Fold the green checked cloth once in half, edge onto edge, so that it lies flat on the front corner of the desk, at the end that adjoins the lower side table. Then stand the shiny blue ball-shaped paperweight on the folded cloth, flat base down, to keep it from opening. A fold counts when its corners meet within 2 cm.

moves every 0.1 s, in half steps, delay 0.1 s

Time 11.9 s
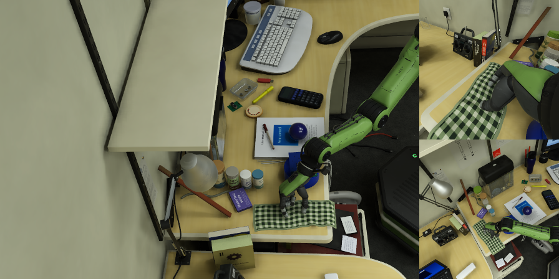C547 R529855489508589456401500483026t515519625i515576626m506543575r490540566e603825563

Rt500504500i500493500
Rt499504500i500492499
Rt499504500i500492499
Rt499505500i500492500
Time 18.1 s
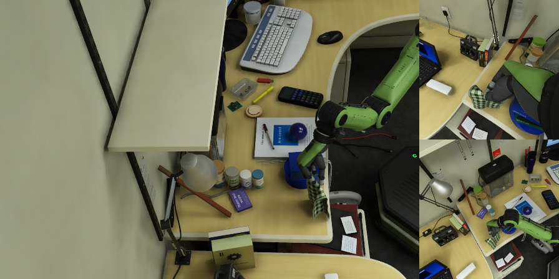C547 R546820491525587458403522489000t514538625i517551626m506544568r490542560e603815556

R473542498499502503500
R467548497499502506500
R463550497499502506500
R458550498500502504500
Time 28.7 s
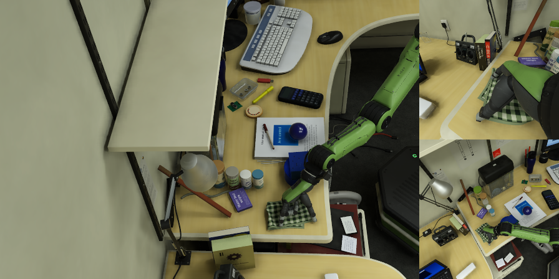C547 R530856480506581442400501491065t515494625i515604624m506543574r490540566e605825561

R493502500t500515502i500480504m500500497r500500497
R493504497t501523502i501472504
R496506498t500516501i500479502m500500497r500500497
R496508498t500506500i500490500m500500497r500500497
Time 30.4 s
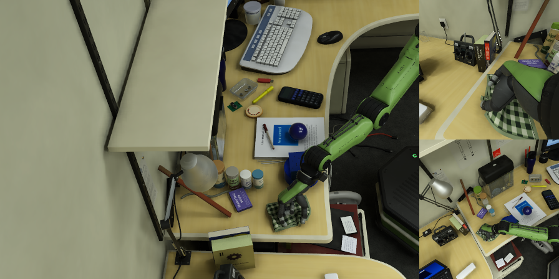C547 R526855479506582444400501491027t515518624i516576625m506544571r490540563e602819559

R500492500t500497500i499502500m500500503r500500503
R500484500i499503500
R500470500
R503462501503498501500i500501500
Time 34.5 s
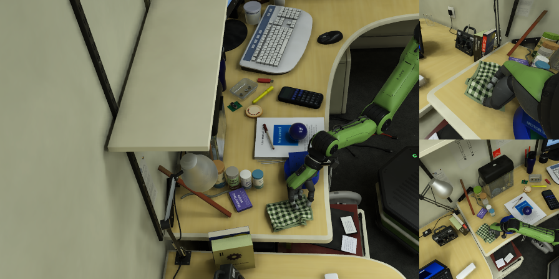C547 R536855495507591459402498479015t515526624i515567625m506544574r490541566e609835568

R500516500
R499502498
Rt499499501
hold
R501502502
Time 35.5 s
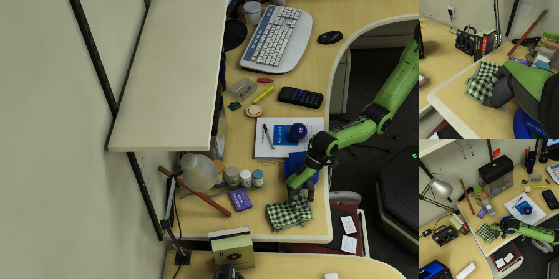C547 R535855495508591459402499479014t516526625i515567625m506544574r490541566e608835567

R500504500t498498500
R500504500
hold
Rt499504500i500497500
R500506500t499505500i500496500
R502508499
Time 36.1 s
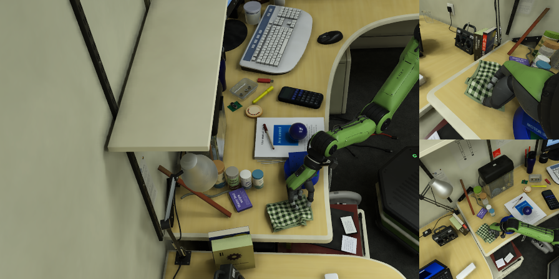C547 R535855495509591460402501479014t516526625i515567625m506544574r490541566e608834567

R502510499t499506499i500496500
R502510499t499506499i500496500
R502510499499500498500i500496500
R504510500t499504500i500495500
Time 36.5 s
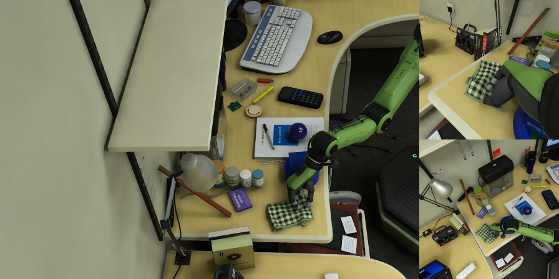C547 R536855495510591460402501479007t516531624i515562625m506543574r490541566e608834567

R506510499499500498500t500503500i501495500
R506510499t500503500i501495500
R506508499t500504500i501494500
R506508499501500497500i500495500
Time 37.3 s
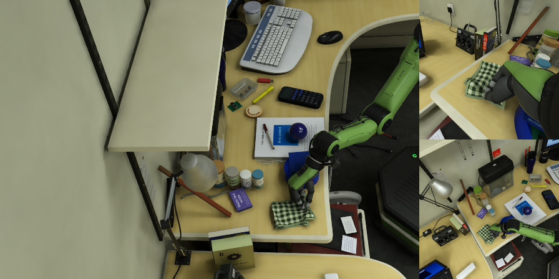C547 R537855495510591459402502480000t516539624i517554626m506543574r490541566e609835567

Rt500506498i501490497m500500499r500500499
Rt501513495i503483494m500500497r500500497
Rt502517493i504480492
Ri503480492m500500497r500500497
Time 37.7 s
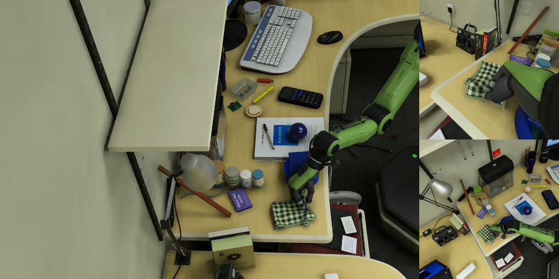C547 R537855495510591459402502480000t516540624i517553626m506544572r490541564e609835567

Rm500500497r500500497
Rm500500497
Rm500500497r500500497
R502506499t501514495i502484494m500500497
R502500499t501512496i502486495m500500497r500501497
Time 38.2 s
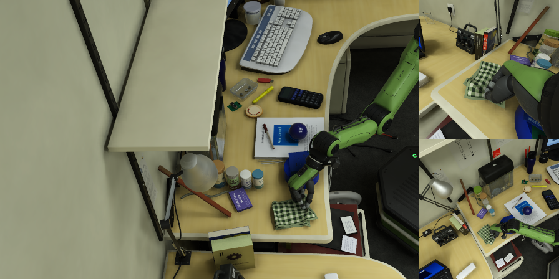C547 R537855495510591459402502480000t516540624i517553626m506544568r490541560e609835567

R499492498t500511496i501487495m500500497
R495482496t500511497i501489496r500501498
R490476495t500510497i501491497m500501498r500501499
R485480495500502500500t500508498i501494498m500501500
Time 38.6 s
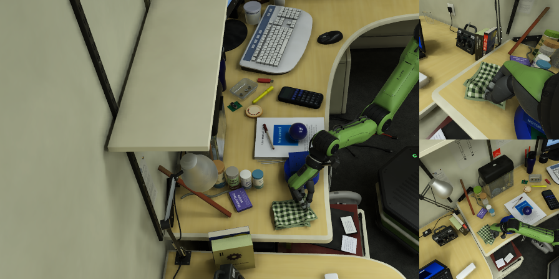C547 R537854495511591459402502479000t515538625i517551625m506544564r490542557e608834566

R483484496t500509498m500500502r500500502
R485486495m500500503
R488488496m500500503r500499503
R494494499i501493498m500500502
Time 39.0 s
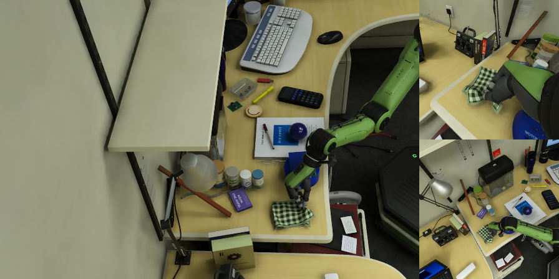C547 R534850493510591459402502480000t515538625i517551625m506544566r490542558e606830565

hold
hold
hold
R494494499
R489488497501500502500
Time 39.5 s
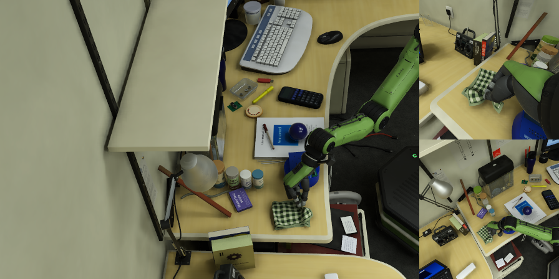C547 R533849493510591460402502481000t515538625i517552626m506544567r490541560e605829565

R485482495
R485482495
R486482497
R489486497
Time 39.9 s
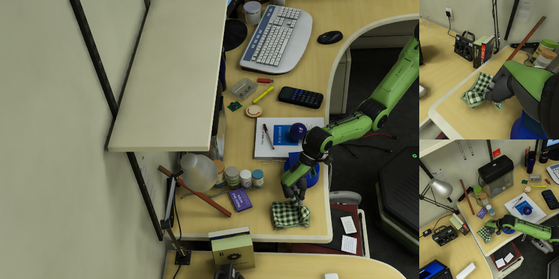C547 R530846492509591460402502481000t515538625i517552626m506544567r490541560e603825564

hold
R499498498500500500500
R500500500
hold
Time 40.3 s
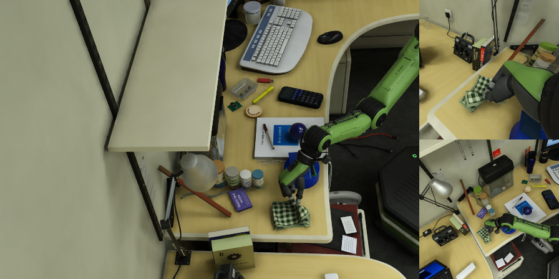C547 R529844492509591460402502481000t515538625i517552626m506544567r490541560e602823563

hold
hold
hold
hold
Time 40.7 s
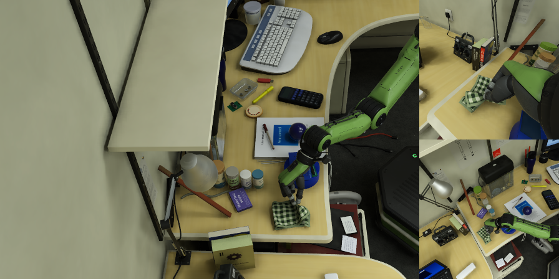C547 R529844492509591460402501481000t515538625i517552626m506544567r490541560e602823563

R492486498500502500500
R481470496
R475458494498504501500
R475456494498504501500
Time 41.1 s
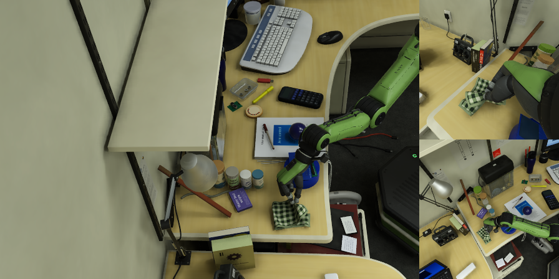C547 R527841491509591460402501482000t515538625i517552626m506544567r490541560e600819562

R478454495498504501500
R482450494
R489450497498502501500
R496448498496502500500
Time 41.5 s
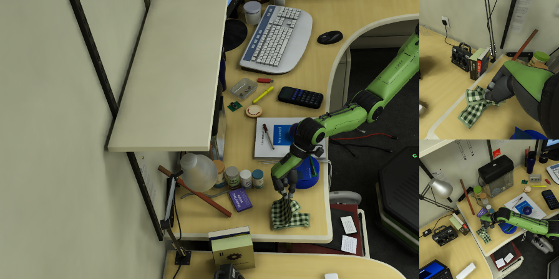C547 R522831490508591459401501484000t515538625i517552626m506544567r490541560e596810560

R506448499
R511448498497502499500
R514452500497502499500
R516456499497500499500
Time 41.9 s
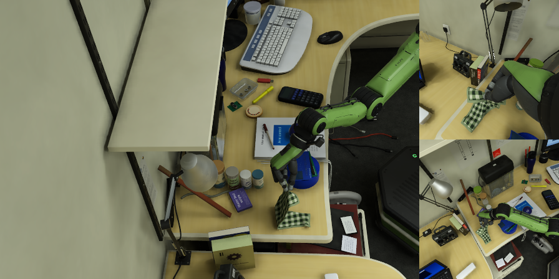C547 R523818490507590456401501486000t515538625i517552626m506544567r490541560e596805559

R515460498497500499500
R512466497
R506482499
R502494499
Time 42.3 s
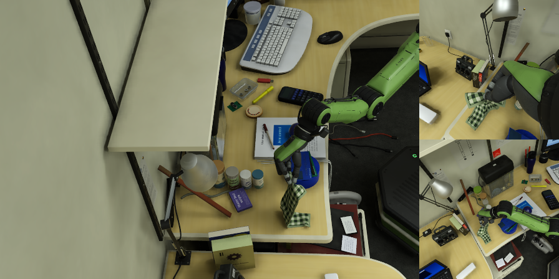C547 R526811490507589455401501486000t515538625i517552626m506544567r490541560e596804558

hold
hold
hold
hold
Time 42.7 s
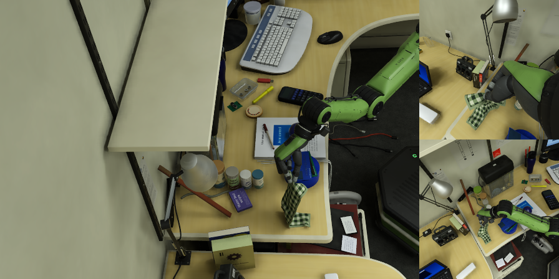C547 R526810489507589455401501486000t515538625i517552626m506544567r490541560e596803558

hold
hold
hold
hold
R510484501499500498500
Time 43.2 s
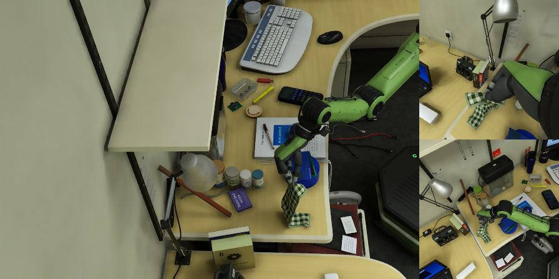C547 R526810489507589455401501486000t515538625i517552626m506544567r490541560e596803558

R520468502
R527458502499500498500
R529456501500500496500
R529456501
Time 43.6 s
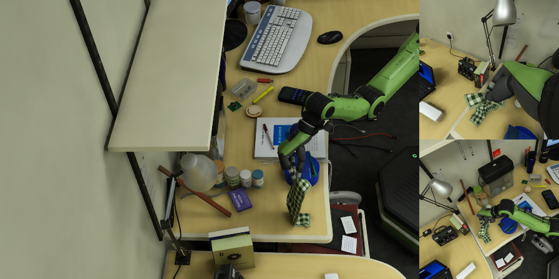C547 R529805490508588454401502486000t515538625i517552626m506544567r490541560e596803557

R532456501501498497500
R536462501500498496500
R539464502
R540470501500498496500
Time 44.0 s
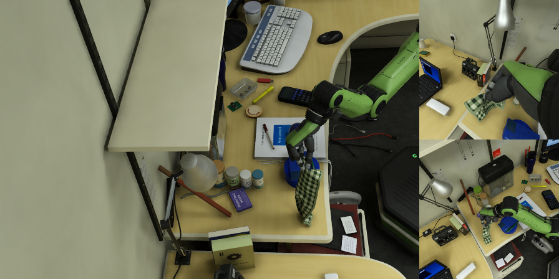C547 R536796490511588454401504485000t515538625i517552626m506544567r490541560e597800556

R542476502500498496500
R539482502500498496500
R533488500500498496500
R521494499
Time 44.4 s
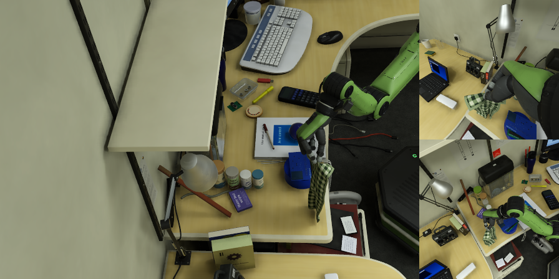C547 R546790491515587453402507483000t515538625i517552626m506544567r490541560e599801553

hold
hold
hold
hold
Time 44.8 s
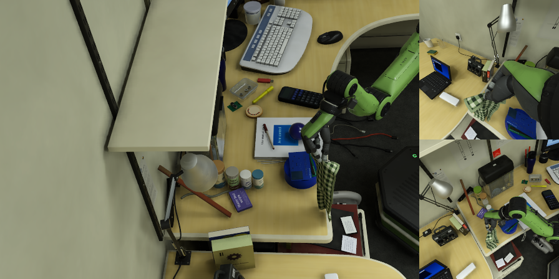C547 R547790491515587453402508483000t515538625i517552626m506544567r490541560e600801553

R500498500
hold
hold
hold
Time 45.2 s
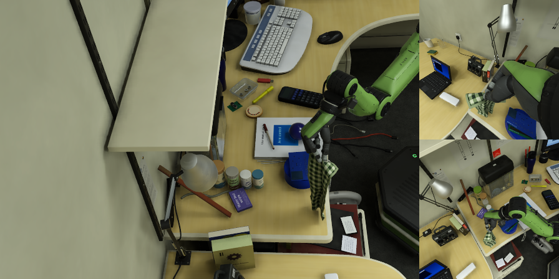C547 R547790491515587453402508483000t515538625i517552626m506544567r490541560e600801553

hold
hold
hold
hold
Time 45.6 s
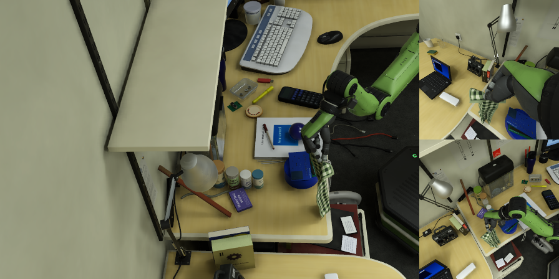C547 R547790491515587453402508483000t515538625i517552626m506544567r490541560e600801553

hold
hold
hold
hold
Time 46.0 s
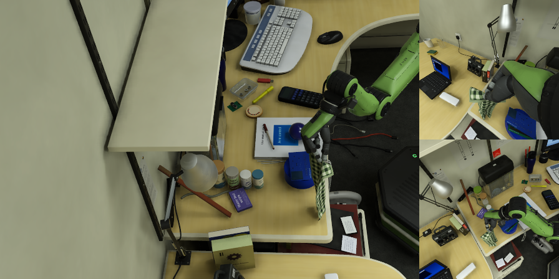C547 R547790491515587453402508483000t515538625i517552626m506544567r490541560e600801553

hold
hold
hold
hold
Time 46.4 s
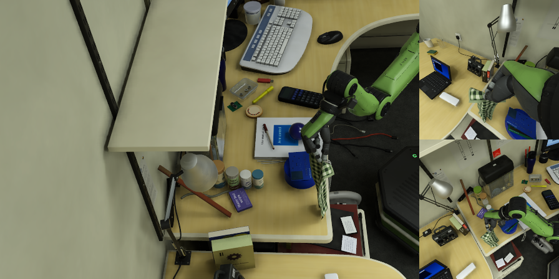C547 R547790491515587453402508483000t515538625i517552626m506544567r490541560e600801553

hold
hold
hold
hold
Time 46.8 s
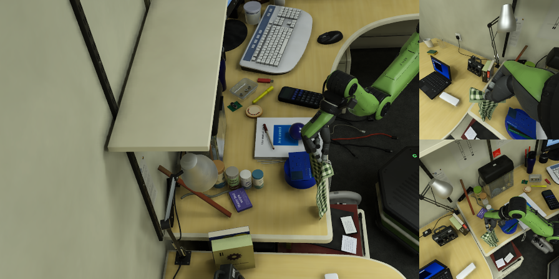C547 R547790491515587453402508483000t515538625i517552626m506544567r490541560e600801553

hold
hold
hold
hold
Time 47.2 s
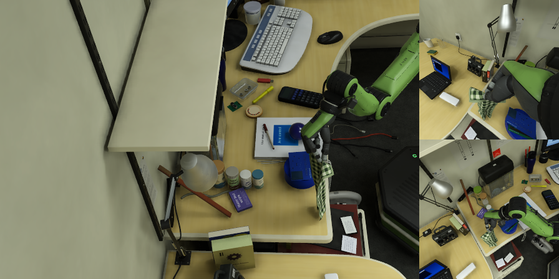C547 R547790491515587453402508483000t515538625i517552626m506544567r490541560e600801553

hold
hold
hold
hold
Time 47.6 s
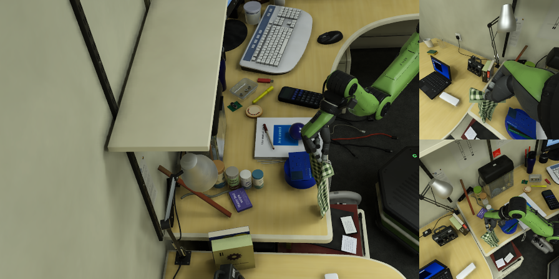C547 R547790491515587453402508483000t515538625i517552626m506544567r490541560e600801553

hold
hold
hold
hold
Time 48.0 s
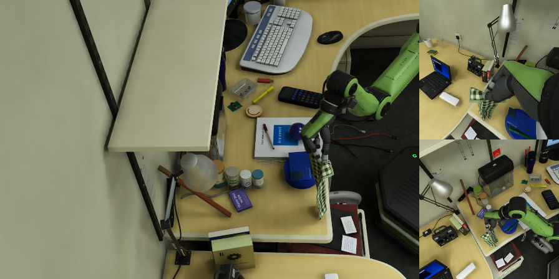C547 R547790491515587453402508483000t515538625i517552626m506544567r490541560e600801553

hold
hold
hold
hold
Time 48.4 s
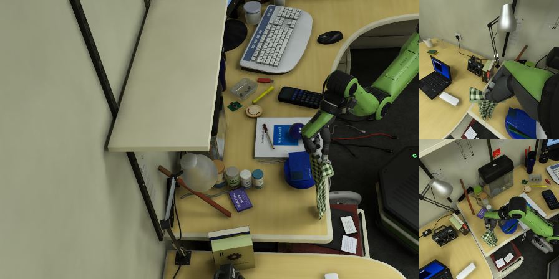C547 R547790491515587453402508483000t515538625i517552626m506544567r490541560e600801553

hold
hold
hold
hold
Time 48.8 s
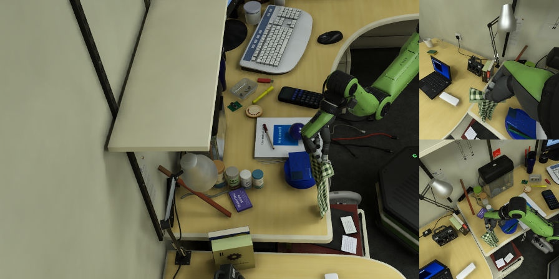C547 R547790491515587453402508483000t515538625i517552626m506544567r490541560e600801553

R516500499499498498500
R532500499
R544500499496496498500
R550500497496496498500
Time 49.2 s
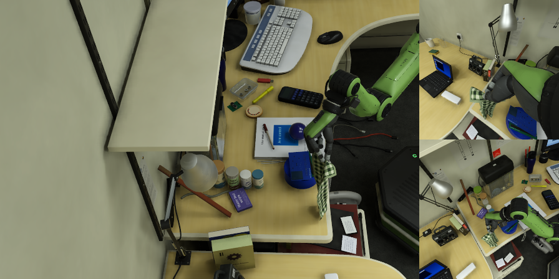C547 R550790491517586453402509482000t515538625i517552626m506544567r490541560e601802552

R551508499497494495500
R548518498498494497500
R537534498498494497500
R525546499496496498500
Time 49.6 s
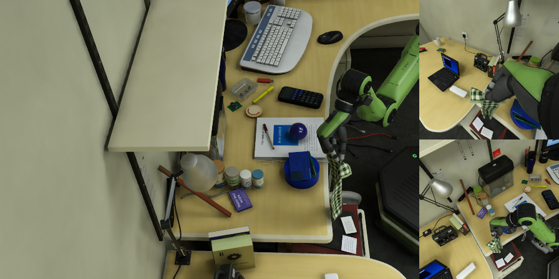C547 R562792491520585451403510478000t515538625i517552626m506544567r490541560e607811550

R513552499
R506554499
R502554499500498500500
R500556500
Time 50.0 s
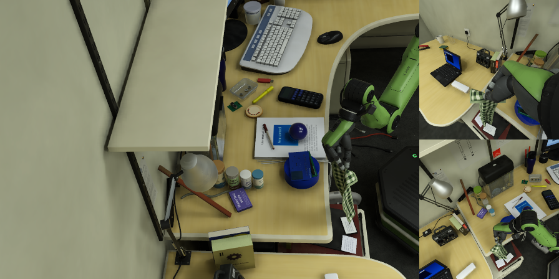C547 R564802491522584450403511476000t515538625i517552626m506544567r490541560e610818552

R500556500498500501500
R500554500
R497554499498500501500
R490552499499500503500
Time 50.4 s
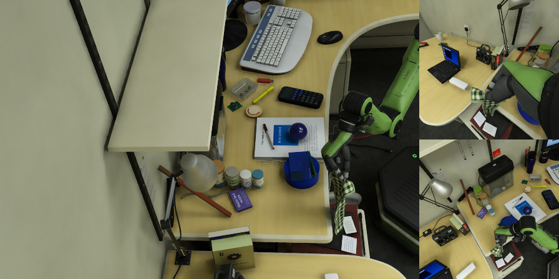C547 R564814491522583449404510476000t515538625i517552626m506544567r490541560e614827555

R477544500500502504500
R464534499502504503500
R455522500503504505500
R448512500503506505500
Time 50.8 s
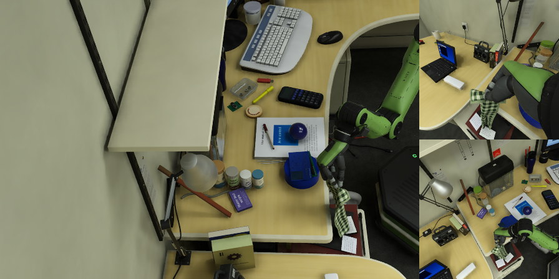C547 R560823490519584449403508477000t515538625i517552626m506544567r490541560e614831558

R446508501503506505500
R446508501503506505500
R446512501503504505500
R448516500501504506500
